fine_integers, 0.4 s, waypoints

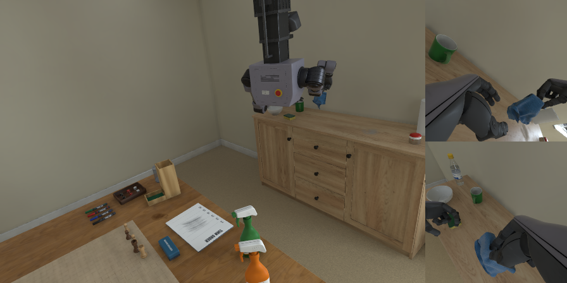R 636 -36 1118, -45 25 -86, 89 16 -43, 0, tips 15 42 124, 21 53 126, 5 48 125, -12 43 55, -28 40 51. L 619 129 1056, -20 -97 -16, -93 14 34, 42, tips 15 -18 124, 23 -75 125, 5 -75 125, -11 -40 66, -27 -38 59. Base. Camera -1523 -821 1737, 67 64 -39, 63 -76 -16
63572,-3560,111762,-17461,-19354,1661,0,1509,4201,12418,2092,5306,12600,500,4804,12523,-1177,4275,5548,-2772,4003,5103,61910,12936,105604,13549,-11628,7381,4236,1513,-1799,12439,2306,-7544,12530,500,-7525,12543,-1131,-4009,6562,-2710,-3784,5902,0,0,0

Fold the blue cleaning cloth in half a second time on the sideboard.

63641,-3578,111890,-17768,-19284,1961,0,1943,7376,10712,1986,3441,11686,500,3236,11525,-1164,4255,5556,-2731,3935,5152,61894,12930,105598,13550,-11627,7380,4219,1517,-1757,12440,2297,-7554,12529,500,-7580,12549,-1153,-4007,6572,-2739,-3777,5911,-22,0,-1
